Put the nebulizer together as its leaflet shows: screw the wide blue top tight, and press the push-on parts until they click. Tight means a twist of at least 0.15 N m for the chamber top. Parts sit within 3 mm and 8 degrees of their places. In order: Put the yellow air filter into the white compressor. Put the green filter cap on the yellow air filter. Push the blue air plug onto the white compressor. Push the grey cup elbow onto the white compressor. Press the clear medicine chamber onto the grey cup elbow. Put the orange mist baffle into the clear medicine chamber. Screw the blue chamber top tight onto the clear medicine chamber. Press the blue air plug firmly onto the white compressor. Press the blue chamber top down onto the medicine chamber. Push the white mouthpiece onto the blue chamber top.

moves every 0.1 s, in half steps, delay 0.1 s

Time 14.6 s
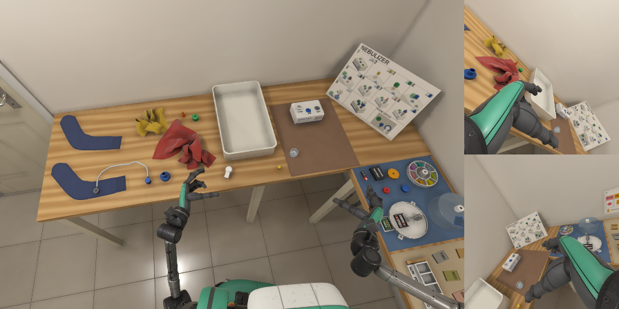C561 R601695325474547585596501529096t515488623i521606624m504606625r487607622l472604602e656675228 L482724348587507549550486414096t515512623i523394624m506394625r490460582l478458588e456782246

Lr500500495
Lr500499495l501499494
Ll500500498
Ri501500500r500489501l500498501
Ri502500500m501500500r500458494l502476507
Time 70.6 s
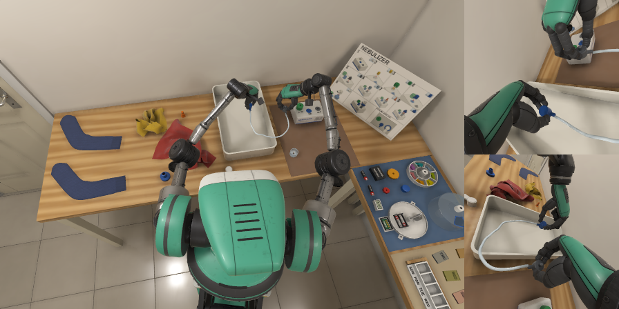C561 R573738448500600500407500536017t515529624i524561625m506561625r490543556l478542551e606712364 L533743456499600501444500417017t515471625i523439626m506438625r490457556l478458551e468728381

B521439503
B520442503
B519445503
B517448502
B516451502
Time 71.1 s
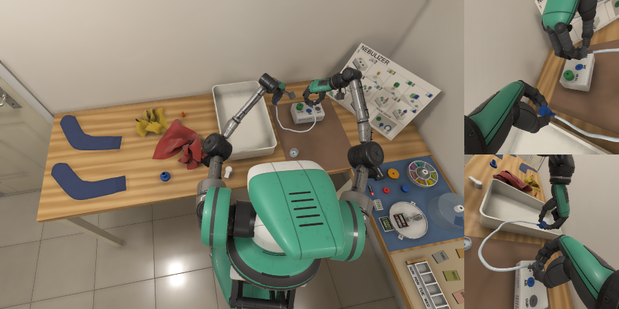C561 R603738456500600500406500535017t515529624i524561625m506561625r490543556l478542551e636712372 L563743464499600501445500416017t515471625i523439626m506438625r490457556l478458551e498728388

B515456502
B514460502
B513463502
B511467502
B509472501
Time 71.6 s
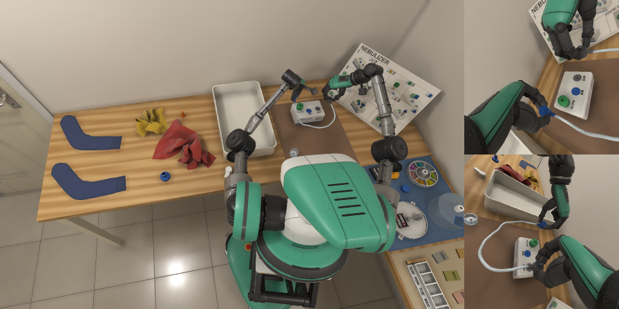C561 R624738462500600500406500534017t515529624i524561625m506561625r490543556l478542551e657712378 L584743469499600501446500416017t515471625i523439626m506438625r490457556l478458551e518728393

B508476501
Lt505479493i498515494m500506498 B507481501
B505485501
B503490500
B502494500
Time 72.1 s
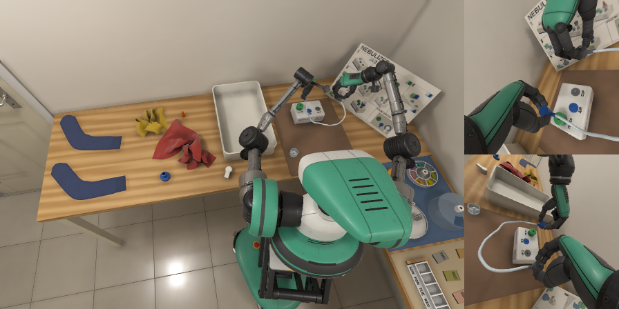C561 R635738465500600500406500534017t515529624i524561625m506561625r490543556l478542551e666712380 L595743472499600501446500416017t515471625i523439626m506438625r490457556l478458551e528728395

hold
hold
hold
hold
hold
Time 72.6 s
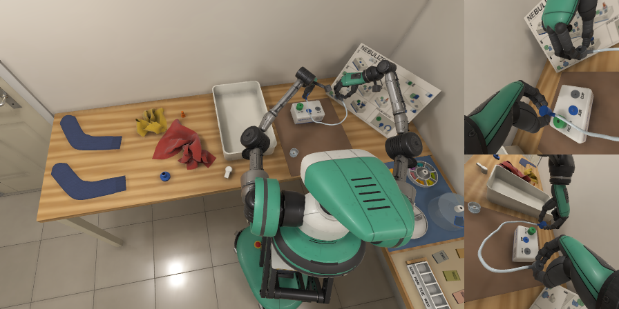C561 R635738465501600500406500534017t515529624i524561625m506561625r490543556l478542551e667712381 L595743472499600501446500416017t515471625i523439626m506438625r490457556l478458551e528728395

R512508498 L509508494
R522520496500502500500 L518518488
R534530497 L527528481500502500500
R539536501500504500500 L532530475498504500500
R539538503500504500500 L530534474
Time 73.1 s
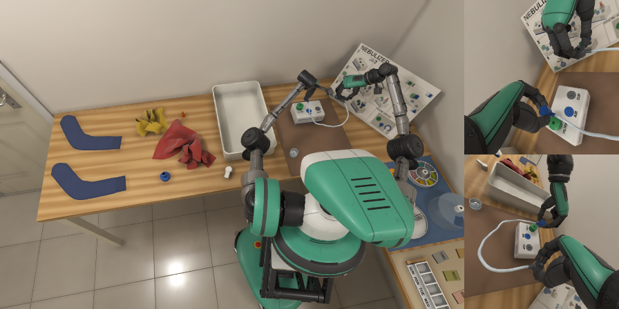C561 R640743464501600500406500535017t515529624i524561625m506561625r490543556l478542551e670715379 L599747469499600501445500416017t515471625i523439626m506438625r490457556l478458551e529731394

R531538502500504502500 L524534477498502498500
R520534500 L517530484500502498500
R512526500 L511526492
R506514499 L506514497
hold
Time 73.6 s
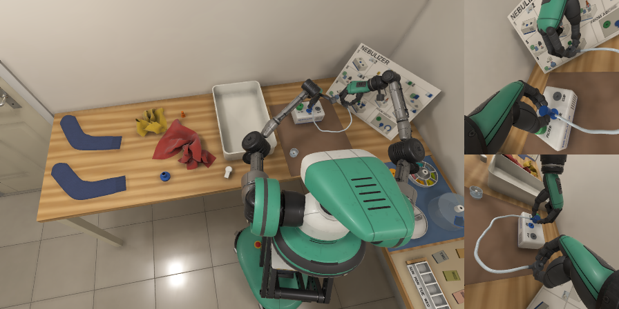C561 R647752465500600500407500537017t515529624i524561625m506561625r490543556l478542551e673719378 L604755465500600500444500417017t515471625i523439626m506438625r490457556l478458551e530736393

R500500498
hold
hold
L498500502494496491500
L496502503488494482500
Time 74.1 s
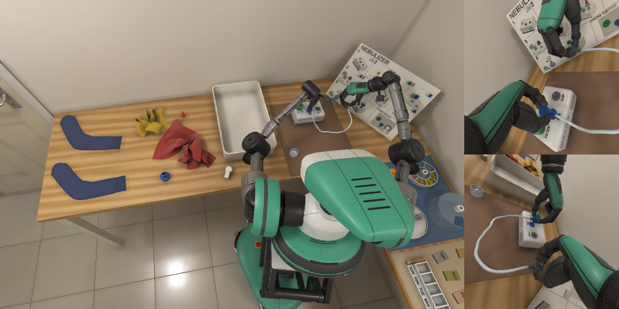C561 R647752465500600500407500537017t515529624i524561625m506561625r490543556l478542551e673719378 L604755465500600500444500417017t515471625i523439626m506438625r490457556l478458551e530736393

L496508503491496485500
L498510500t504479493
L500512500
L500512500
L500512500
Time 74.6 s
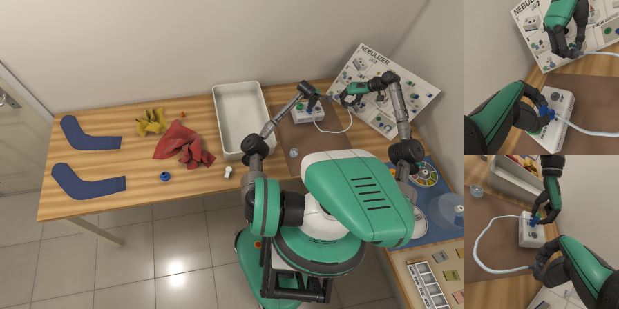C561 R647752465500600500407500537017t515529624i524561625m506561625r490543556l478542551e673719378 L604758465509599495446500416017t514471625i523439626m506438625r490457556l478458551e529738392

L500510498
L500512500
L500514500
hold
hold
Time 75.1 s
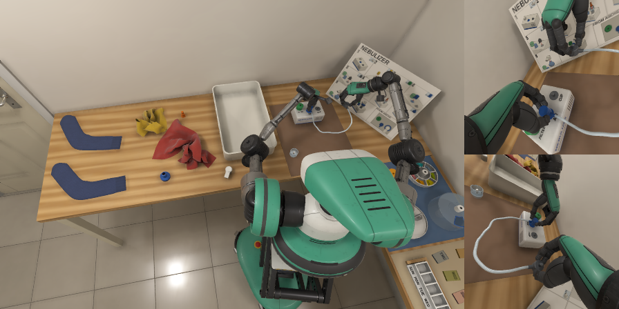C561 R647752464500600500407500537017t515529624i524561625m506561625r490543556l478542551e673719378 L604759465509599495446501416017t514471625i523440625m506438625r490457556l478458551e529739392

hold
hold
L498508500t506467487i497520492m499511496r500501501
L498510500t508455476i496527487m499518492
L500514500t508454475i495527486m499518491
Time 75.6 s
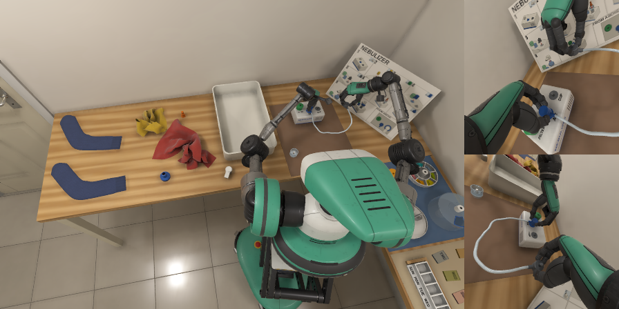C561 R647752464500600500407500537017t515529624i524561625m506561625r490543556l478542551e673719378 L604760465509599495446501416016t514470624i524440625m506439625r490457556l478458551e529739392

L500518500t509454475i495528486m499519491r500499499
Rt503520494i498491497m499487494 L500524500
L498530502
L498534502
L496538503t507454474i496525489m502520489
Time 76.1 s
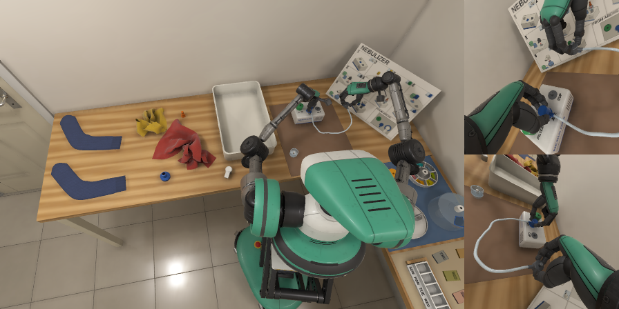C561 R647752464500600500407500537017t516529624i523561625m506561625r490543556l478542551e673719378 L604761465509599496446501416014t515469624i523440625m503440624r490457556l478458551e528741392

L498538502
L498544502
hold
hold
hold
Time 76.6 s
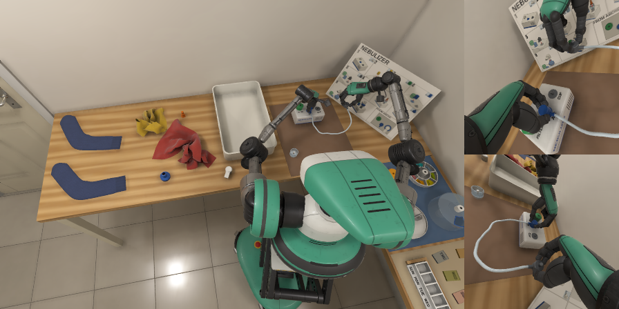C561 R646751464500600501407500537017t516529624i523561625m506561625r490543556l478542551e673719378 L604762465510599497446503416015t516469624i525440626m507439624r490457556l478458551e528741391

L500522502t505460480i495522491m499518492
L500502502t503471489i497515495m499512495
L502500502t501490497i500506498m499505498
Rt501520494 L500500500t501500500i502500500m499500500
Lt500500499i500498500m500499500
Lt500500499i500498500m501498500
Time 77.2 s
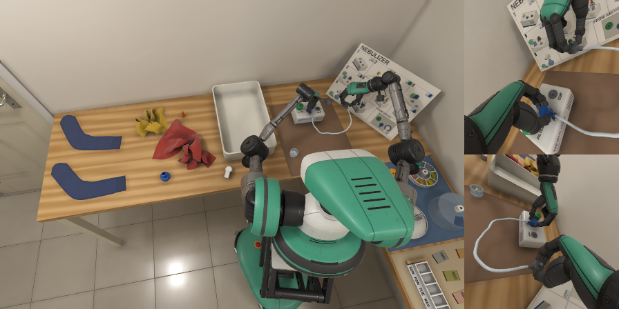C561 R647752465500600500407500537017t516529624i523561625m506561625r490543556l478542551e673719378 L604761465509599495446500416019t516472625i525439626m506438625r490457556l478458551e529740392

L500498500t500501499i500498499m501498499
R496500501502502500500 L500494500t500504500i500493500m500494500r500501501l500501501
R484500501510504498500 L500476500t500507500i500490499m500489500r500500503l500500503
R467498500520508498500 L496456499504498499500t500502501i499495500m500494501r500501504l500501504
R447500500531510502500 L478436494508494498500i499500500m500500501r500502507l501503504
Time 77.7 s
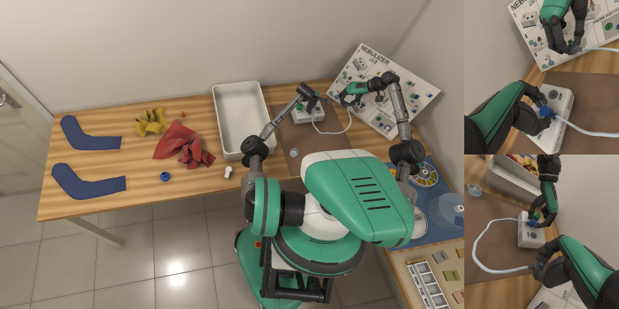C561 R645752465501600505408499538017t515529624i523561625m506561625r490543556l478542551e677722375 L604758466509600495446500416032t515477624i524430625m507429625r490457558l478458553e529738392

R431504501536512505500e544532465 L455428490514488497500t500497500l501502505e451490501
R420508505522514506500 L420432489520486498500r500500503l501501503
R416512508499514506500 L391444484522484498500r500500502l500500502
R421516513480514504500 L373462484522482498500r500500502l500500502
R436516515472512501500 L366476483520482500500
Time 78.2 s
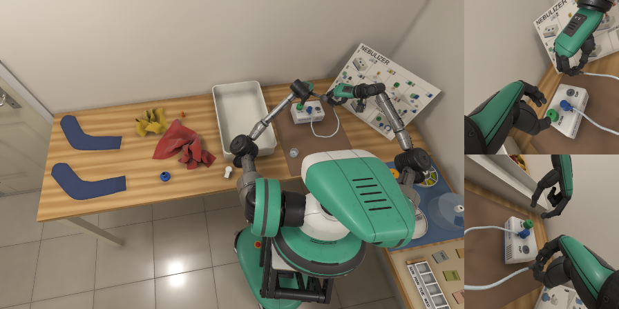C561 R626754467499598519413490548017t514529624i523561625m506561625r490543556l478542551e677726374 L586742463510599512457515411028t516475624i523432625m507431626r490459564l479461558e509740389

R451514511471510499500 L366486483520482500500r500501501
R467514506477508498500 L368494481523484502500
R482508501 L374504482521484502500e399512430
R494502499498502498500 L385510484519486502500
R500500500 L402514486517488503500
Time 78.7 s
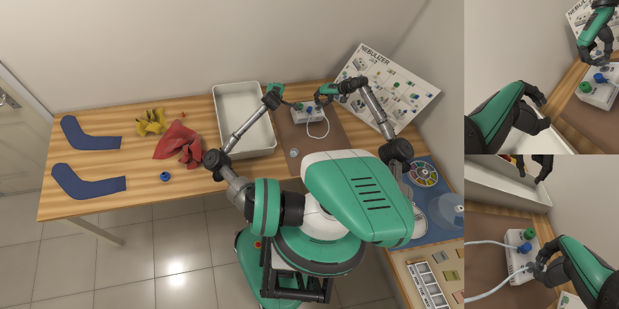C561 R616757469501600501417500555017t514529624i523561625m506561625r490543556l478542551e666724381 L552740460507594533470533410028t516475624i523432625m507431626r490460566l479461560e482745373

L420518489515488501500
L442520493511490502500
L458518496507494503500
L477510498
hold
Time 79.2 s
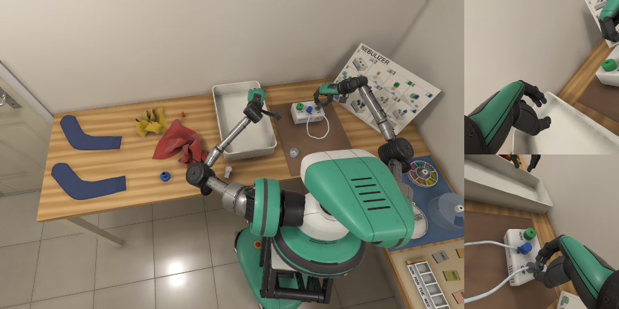C561 R617757469501600501417501555017t514529624i523561625m506561625r490543556l478542551e666723381 L535744459502590543477542412028t516475624i523432625m507431626r490460566l479461560e472745361

L500500500500500500500
hold
R500500498498500502500
R498500498490500510500
R498500500483500516500
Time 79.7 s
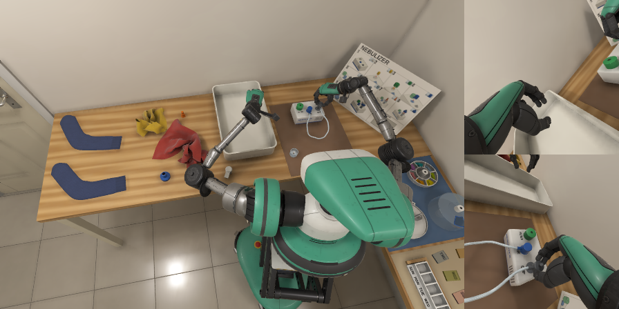C561 R616758469498600498417500555017t514529624i523561625m506561625r490543556l478542551e665724381 L534744459502590543477543412028t516475624i523432625m507431626r490460566l479461560e472745361

R498504500486500513500
R498512500
R500516500
R500514500
R500514498
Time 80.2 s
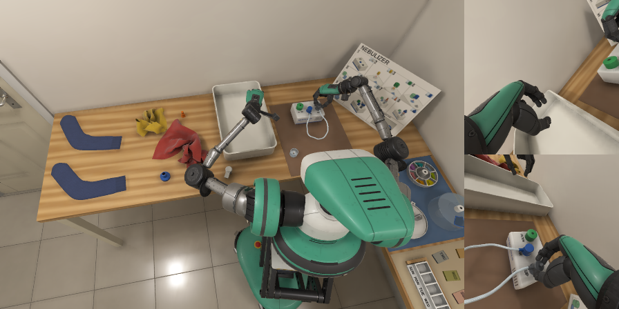C561 R616760469493599492416498555017t514529624i523561625m506561625r490543556l478542551e662725382 L534744459502590543477542412028t516475624i523432625m507431626r490460566l479461560e472745361

R500514498
R500512500
hold
hold
hold
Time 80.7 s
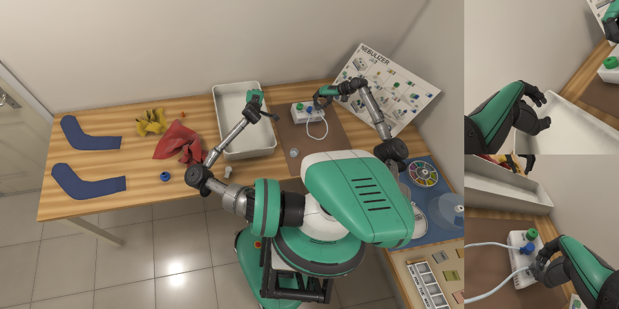C561 R616761469492599492417498555017t514529624i523561625m506560625r490543556l478542551e662725382 L534744459502590543477543412028t516475624i523432625m507431626r490460566l479461560e472745361

R500510500t505532487i498487494m499483491l500500501
R500512500t507545477i497480491m499477487
R500516500t508546476i497480491
R500520500m500476486l501500500
R500526500
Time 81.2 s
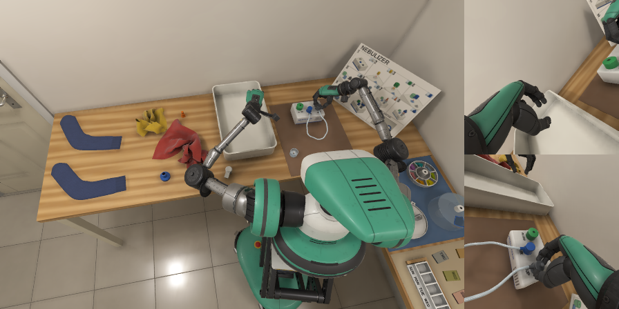C561 R616762469492599493417498555016t515530624i521561625m505560624r490543556l478542551e662726382 L534744459502590543477543412028t516475624i523432625m507431626r490460566l479461560e472745361

R500530500i499479491m500476487
R500534500 L500502502
R500540500t506546475m500478489
R500546500
R498548502
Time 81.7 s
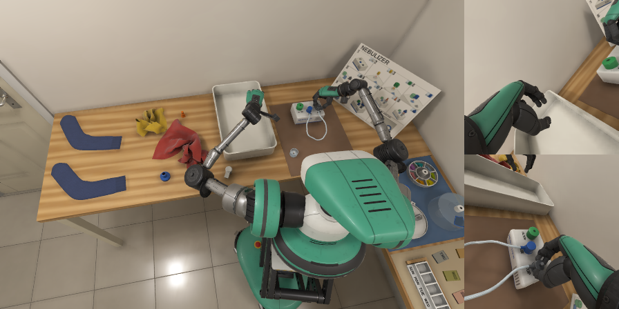C561 R616764468492599493417497555014t516530624i524560624m504560624r490543556l478542551e662727381 L535744458502590543477543413028t516475624i523432625m507431626r490460566l479461560e472745361

R498540502
hold
hold
R498516502t504538481i496484493m502482491
R498502500t503527489i497489496m502487494
R498498502t501509498i499496499m501495498e502490502
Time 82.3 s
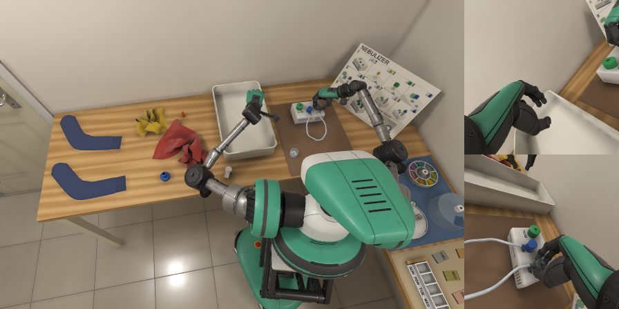C561 R616764468492599493417498555014t516531624i524560625m503559624r490543556l478542551e662727382 L535744458502590543477543413028t516475624i523432625m507431626r490460566l479461560e472745361

R498498500t500499500i501500500m500500499
R498498500m499501500
Rt500500499i500501500m499502500
R498498500t500499500i500502500m500502500
R500494500t500496499i500507500m500506500r500499501l500499501
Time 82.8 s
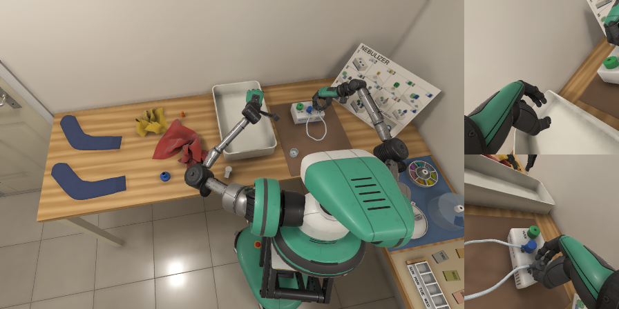C561 R616764469493599492417498555019t516527624i525562625m502561625r490543556l478542551e662726382 L534744459502590543477543412028t516475624i523432625m507431626r490460566l479461560e472745361

R500476500t499494500i499509500m502509500r500499504l500500503
R499458496502500500500t499498500i499504501m502505501l500499503
R490454478513498502500t499495501i499506501m503507501r500497504
R481460457525496503500t500492500i500510500m502511500r500499505l501497504
R474470440533494504500t500491500i500511500m501511500r500499505
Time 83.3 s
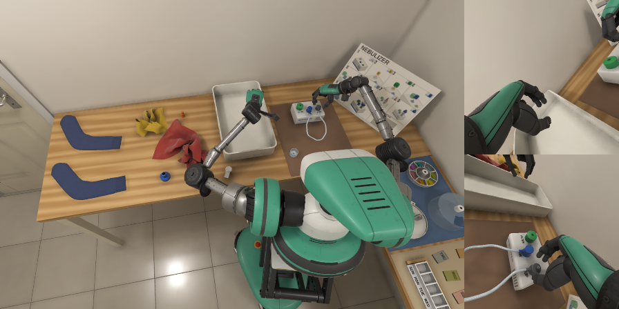C561 R614756466492600498416494554034t515521624i524571626m505570625r490540561l478541554e670726378 L534744459502590543477542412028t516475624i523432625m507431626r490460566l479461560e472745361

R467480423540494507500
R458490410544494508500r500500502l500500502e586528430
R450498398542492508500e578524428
R443506383539490511500r500500501e562522431
R432516381518488507500l500501501
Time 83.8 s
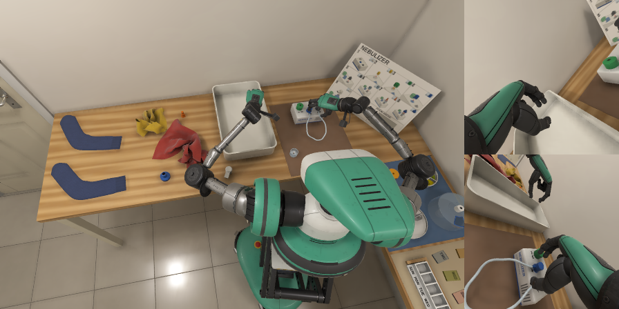C561 R604752446487593534415472544052t515513624i524580626m506580625r490540565l479539559e691733361 L534744459502590543477542412028t516475624i523432625m507431626r490460566l479461560e472745361

R424522392489486498500
R424532405467486488500l500500501
R432538411458488482500
R446542421459492479500
R462542432466494482500
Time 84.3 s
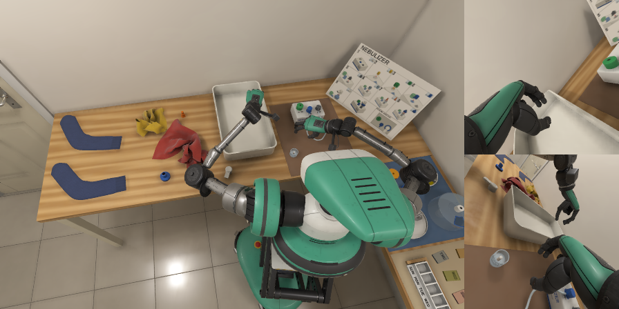C561 R586760419490598517409484538052t515513624i524580626m506580625r490540566l478539560e685735366 L534744459502590543477542412028t516475624i523432625m507431626r490460566l479461560e472745361

R479538445475494487500
R492530457484496489500
R499518472491498494500
hold
hold
